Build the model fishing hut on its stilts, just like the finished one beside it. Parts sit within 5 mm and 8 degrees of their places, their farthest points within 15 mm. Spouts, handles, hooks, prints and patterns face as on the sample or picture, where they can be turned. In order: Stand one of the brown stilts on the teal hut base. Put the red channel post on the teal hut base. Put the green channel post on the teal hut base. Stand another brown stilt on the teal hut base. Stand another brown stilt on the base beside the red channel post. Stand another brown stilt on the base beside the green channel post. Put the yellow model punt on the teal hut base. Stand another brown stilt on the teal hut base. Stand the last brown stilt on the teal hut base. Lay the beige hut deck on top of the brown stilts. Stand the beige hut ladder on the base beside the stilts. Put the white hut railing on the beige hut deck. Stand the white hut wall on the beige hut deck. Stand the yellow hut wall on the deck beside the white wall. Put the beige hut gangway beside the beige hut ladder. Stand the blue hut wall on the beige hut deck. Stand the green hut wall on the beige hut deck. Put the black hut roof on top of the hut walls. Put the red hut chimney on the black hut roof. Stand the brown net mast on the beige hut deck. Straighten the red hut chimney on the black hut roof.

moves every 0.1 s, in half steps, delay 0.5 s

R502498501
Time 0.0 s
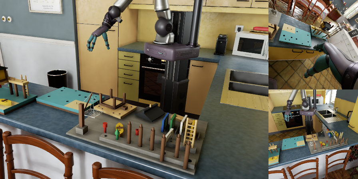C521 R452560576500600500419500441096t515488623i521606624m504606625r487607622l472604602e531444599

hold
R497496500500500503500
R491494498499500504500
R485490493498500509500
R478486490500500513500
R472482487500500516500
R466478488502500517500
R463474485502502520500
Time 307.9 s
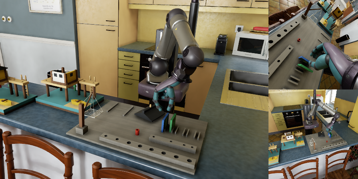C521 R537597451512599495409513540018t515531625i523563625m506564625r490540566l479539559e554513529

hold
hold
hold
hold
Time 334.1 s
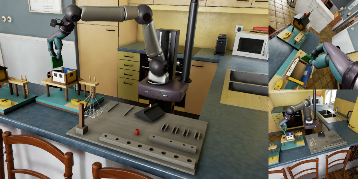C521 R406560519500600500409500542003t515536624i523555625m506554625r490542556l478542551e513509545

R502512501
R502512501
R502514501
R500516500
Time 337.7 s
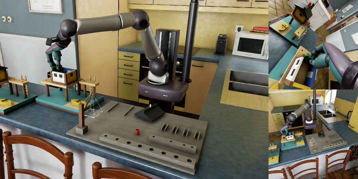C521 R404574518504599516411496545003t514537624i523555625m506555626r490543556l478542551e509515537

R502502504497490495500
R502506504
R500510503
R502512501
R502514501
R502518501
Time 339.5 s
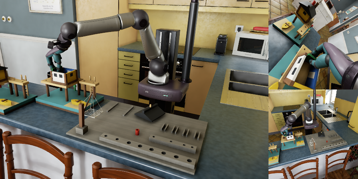C521 R404579518505599515408499540003t515536624i523555625m506554626r490543556l478542551e508515537

R503496503
hold
hold
R502498501
hold
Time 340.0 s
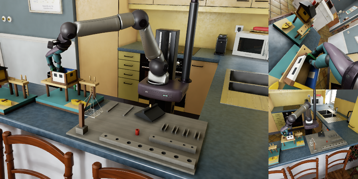C521 R404578518506599515409499540003t516536625i523555625m506554626r490543556l478542551e508515537

Rt500512496
hold
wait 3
R503500500
R503504500
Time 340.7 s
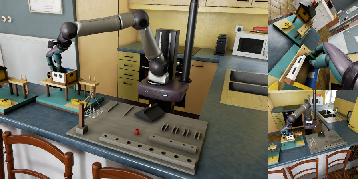C521 R404578518506599515409499540003t515536624i523555625m506554626r490543556l478542551e508514537

R502506501
R502508501
R503510503t499512496
R503510503
R502510501
R500510503
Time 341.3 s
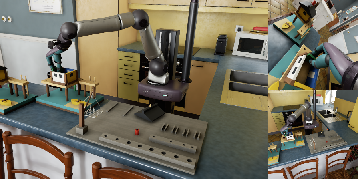C521 R404579518506599515409499540003t515536624i523555625m506554626r490543556l478542551e508515537

R502508501
hold
R502502501
hold
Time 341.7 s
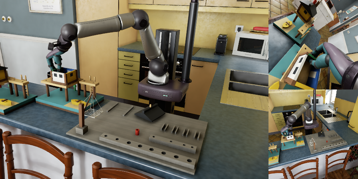C521 R405580518506599515409499540003t515536624i523555625m506554626r490543556l478542551e508515537

hold
Rt500506498i500497499m500497498
Rt501500500i500500501m500499500
Rt500498500i500502500m500502500
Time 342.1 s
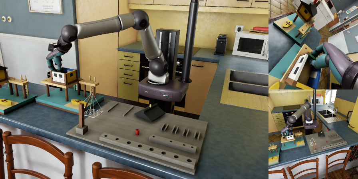C521 R405581518506599515409499540003t515536624i523555625m506554626r490543556l478542551e508515537

Rt500496500i500504500m500504500
Rt500494499i500507499m500509499r500499502l500499501
Rt500495500r500498504l501497503
Rt500498500m500504500r500499503l500498504
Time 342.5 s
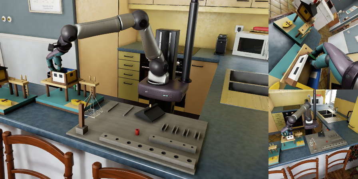C521 R404581518506599515409499540004t514536624i523555625m506555626r490543556l478542551e508515537

Rt500501500r500499506l501499506
Rl501499505
R502496501r500499505
R502490501r500500502l500500502
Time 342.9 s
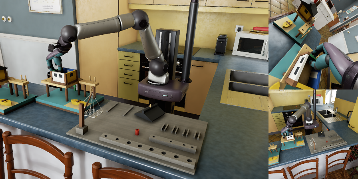C521 R404582518506599515409499540014t515531624i523560625m506561625r490542557l478542551e508515537

R502480501r500500502
R500468503l500500501
R500458503
R511450496t500496500i500504500m500504500
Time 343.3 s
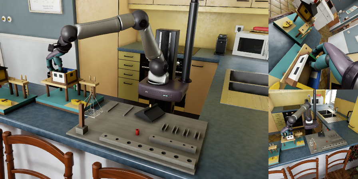C521 R404582518506599515409499540017t515531624i523563625m506563626r490541563l479539558e508515537

R530448486500502500500
R555452470499504502500
R581466458496506502500
R603484447496508502500
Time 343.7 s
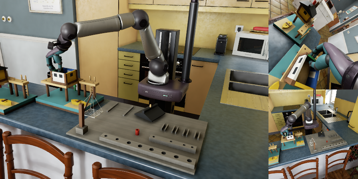C521 R404578518506599515409499540017t515531624i523563625m506563626r490541566l479539559e508515537

R619496442496508502500
R631504437496510502500
R639510437496510502500
R644516440494510501500
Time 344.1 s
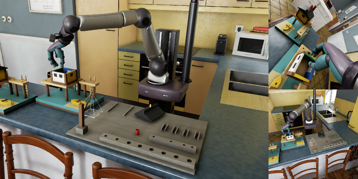C521 R412570514505599514409499542024t514527624i523566625m506567626r490540566l479539560e514512538

R646520444494510501500
R648524448494510501500
R648528451496510502500
R649530453496510502500
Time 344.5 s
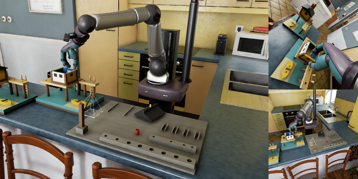C521 R430570504505599512411499546024t514527624i523567625m506567626r490540566l479539560e523508540

R651532457496512502500
R650536462494512501500
R651538466493510502500
R650542470495510503500
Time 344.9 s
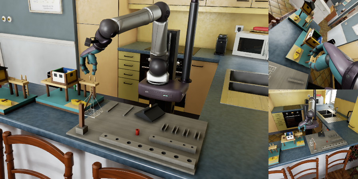C521 R455573494504600508414499551024t514527624i523567625m506567626r490540566l479539560e534505543

R650544475496510502500
R641546478496510502500e525504492
R632548484496510502500
R615548488496508502500
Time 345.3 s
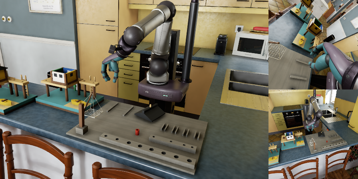C521 R483580486502600505418499558024t514527624i523567625m506567626r490540566l479539560e544503546

R599546493497506500500
R575544497498504499500
R552540499498504499500
R531532500
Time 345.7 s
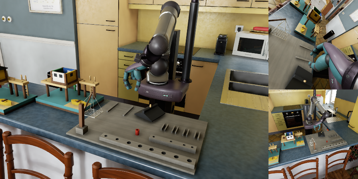C521 R505587481501600502421499562024t514527624i523567625m506567626r490540566l479539560e548503546

R514522501
R506512502
R500504503
hold
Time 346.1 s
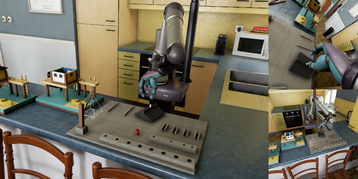C521 R522596480500600501424499565024t514527624i523567625m506567626r490540566l479539560e552505543

hold
hold
hold
hold
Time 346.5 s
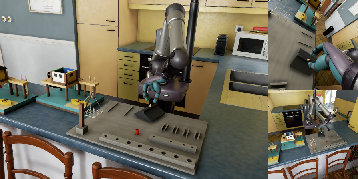C521 R524599479500600501424500565024t514527624i523567625m506567626r490540566l479539560e553506541

hold
R496498505
hold
hold
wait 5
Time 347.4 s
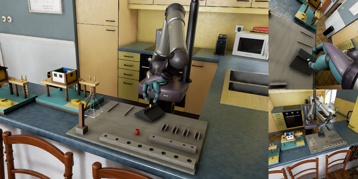C521 R524599480500600501424500565024t514527624i523567625m506567626r490540566l479539560e553506541

R497506503
R497516503
R497528503
R497538503499500502500
R497540503
R499536504t501505500i500496500m500494499
R499526504
R500516503i500496500m500495500
R499508502t500503500i500496500m500496500
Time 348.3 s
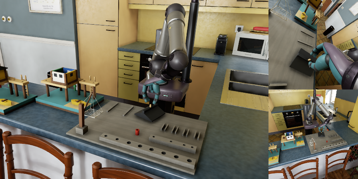C521 R524601480500600501424500565024t514527624i523567625m506567626r490540566l479539560e553506540

Rt500503500i500496500m500496500
Rt500503500i500496500m500495500
Rt500504500i500495500m500496500
Rt500499500m500501500
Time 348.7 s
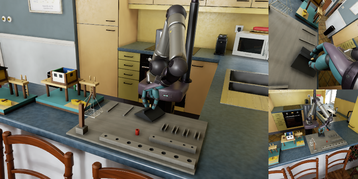C521 R524608480499600500424499565016t515531624i523563625m506562625r490540566l479539560e554508537

Ri500495500
Rt500508498i500497499m500496498
Rt501517495i499495497m500492497r500500497l501500498
Rt502523492i498493496m500489496
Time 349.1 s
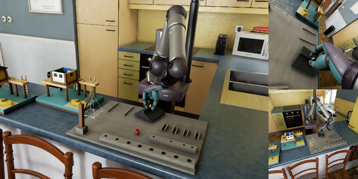C521 R524608480499600500424500565010t515533624i523559625m506558625r490540566l479539560e554508537

Rt502521492i498492496r500500497l501500497
Ri498491497r500500497l501500497
Rt502519493r500500497
R500494503r500500497l500500498
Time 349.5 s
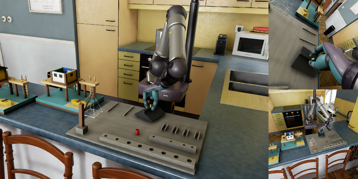C521 R524608480499600500424500565008t515533624i524556626m506557625r490540566l479539560e554508537

R499484504r500500497l500500498
R495470503498498499500
R483454505498494499500m499490495r500501497l500501498
R465440505500486500500
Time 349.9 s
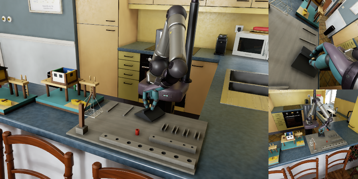C521 R524608480499600500424499565006t516535624i523557625m507557625r490540562l479539556e554508537

R445430507500476500500
R422426511500464500500r499501499l500501499
R401424515500454500500
R384424519500448500500
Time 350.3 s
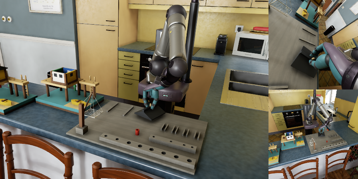C521 R524606480500600500424500565006t516535624i523557625m507557625r491540559l479539554e554507538

R376428523500442500500r500501499l500501499
R373432526499440502500
R372436530499440502500
R371438532499440502500
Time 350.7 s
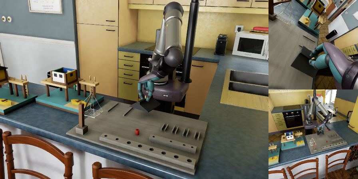C521 R516596480500600500417500555006t516535624i523557625m507556625r490541557l479540552e551504546

R371442535500438503500
R372446537500438503500
R375448540499438502500
R377452544499440502500
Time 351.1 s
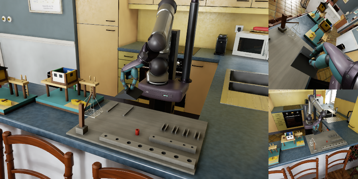C521 R496584483501600500403501526006t516535624i523557625m507556625r490542556l478541551e545499559

R377454547499440502500
R377456550499440502500
R379458551499440502500
R380462552499440502500
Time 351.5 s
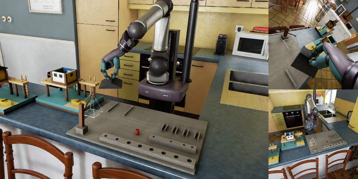C521 R471574489501600501401501486006t516535624i523557625m507556625r490542556l478542551e541498570

R381466555497440503500
R388472556497440503500
R393478555497442503500
R407486551499448502500
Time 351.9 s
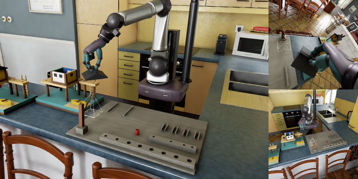C521 R453567496501600501410501457006t516535624i523557625m507556625r490542556l478542551e540498570

R421494547499456502500
R438504538499466502500
R456512529499474502500
R474516520500484500500
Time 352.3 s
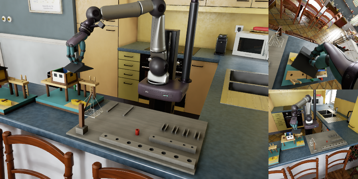C521 R431561506501600500433501426006t516535624i523557625m507556625r490542556l478542551e526501560

R486514511
hold
R500502503
Ri499492497m498489494r500501500
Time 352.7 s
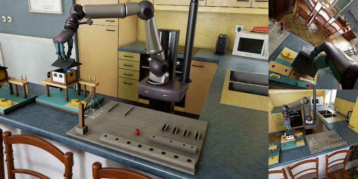C521 R417561513500600500453500412006t516535624i523557625m507556625r490542556l478542551e513505557

hold
hold
hold
Rt501519493m500490495
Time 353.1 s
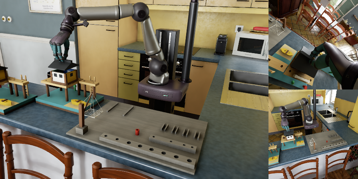C521 R415563515500600500458500409006t516535624i523557625m507556625r490542556l478542551e510506557

hold
R504498501
hold
hold
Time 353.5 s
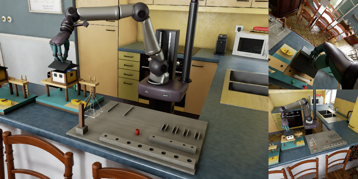C521 R415563515500600500458500409006t516535624i524557625m505556625r490543556l478542551e510506557

R504496501
hold
hold
hold
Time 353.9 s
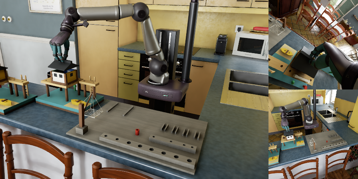C521 R415563515500600500458500409006t516535624i524557625m506556625r490543556l478542551e510506557

hold
R502498501
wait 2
R502500501499496502500
R500504500496492502500
R501508498496490502500
R501510498
R501512498499494502500
R502512501
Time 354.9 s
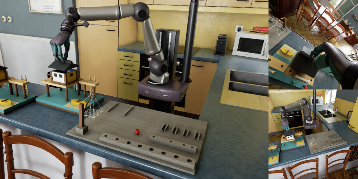C521 R415563514500600500458500409006t516535624i524557625m506556625r490543556l478542551e510506557

R502512501
R502512501
R502510501
R502510501
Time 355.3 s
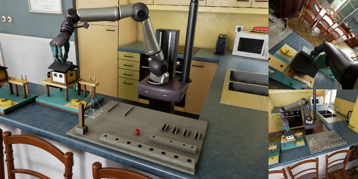C521 R415565514499600498462498408006t516535624i524557625m506556625r490543556l478542551e509506557

R502508501
hold
R502498501
hold
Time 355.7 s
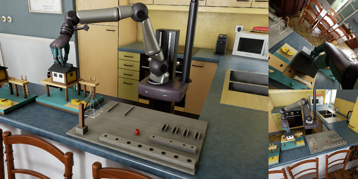C521 R415568514499600498463498407006t516535624i524557625m506556625r490543556l478542551e508507557

hold
hold
hold
hold
R503498505
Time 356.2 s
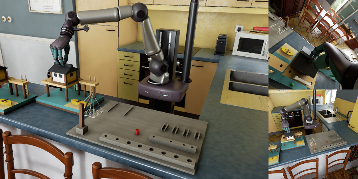C521 R415568514499600498463498407006t516535624i524557625m506556625r490543556l478542551e508507557

hold
R503498505
Rt500514495i499493497m500493496
Rt500505499i500498499m500497499
R503498503t500499500i500501500m500501500
Rt500497500i500503500m500503500
Rt500495500i500505500m500505500
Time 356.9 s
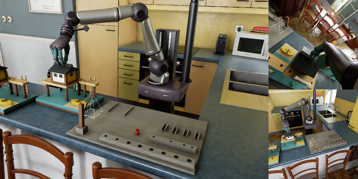C521 R415568514499600498463498407006t516535624i524557625m506556625r490543556l478542551e508507557

Rt500495500i500506500m500507500r500498503l500499504
Rt500497500m500505500r500497504l500499503
Rr500498506l501498506
Rl500499503
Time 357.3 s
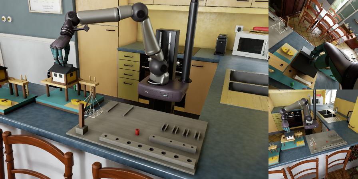C521 R415568514499600498463498407009t516533625i524558625m506557625r490543556l478542551e509506557

Rr500500502l500500503
R502494501r500500502l500500502
R502486501r500500502
R504476501
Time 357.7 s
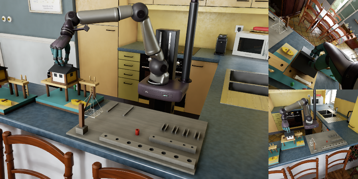C521 R415568514499600498463498407020t516529624i524564625m506564625r490541559l478541554e509506557

R511466496r500500502l501500501
R523462485500502500500t499497500i500503500m500504500r500500502
R545470467
R567482449500504500500l500500501
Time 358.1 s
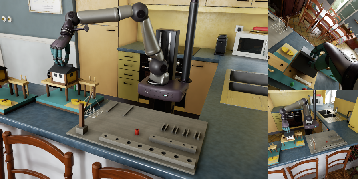C521 R415568514499600498463498407021t516529624i524565625m506564625r490540563l478540558e509506557

R590498431500506500500t500499500
R604510420500508500500
R614522410500508500500
R620530407500508500500
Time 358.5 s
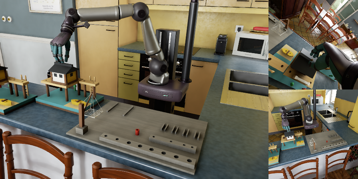C521 R417563512499600498463498407023t515527624i524566625m506566625r490540565l479539559e512505558

R622536404500508500500
R624540402500508500500
R625546400500508500500
R624550402501508498500
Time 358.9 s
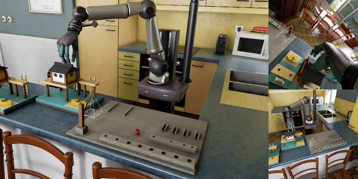C521 R432563501499600499459498409027t515526624i524568625m506568625r490541566l479539560e524501560

R624552402501506498500
R622554404500506500500
R621558405500508500500
R620562407498508499500
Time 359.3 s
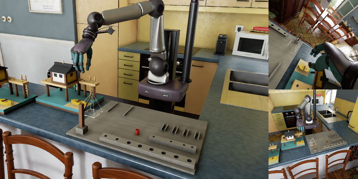C521 R452569484499600499455499411027t515526624i524568625m506568625r490541566l478539560e532499562

R617566407498508499500
R614568410498508499500e541520428
R608572415500508500500
R597572425500506500500
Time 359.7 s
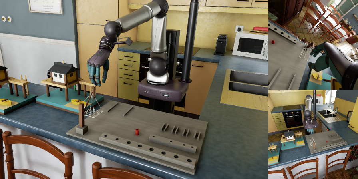C521 R473578467499600500451500413027t515526624i524568625m506568625r490541566l478539560e536500558

R582570438500506500500
R563566451
R542558467
R526548480
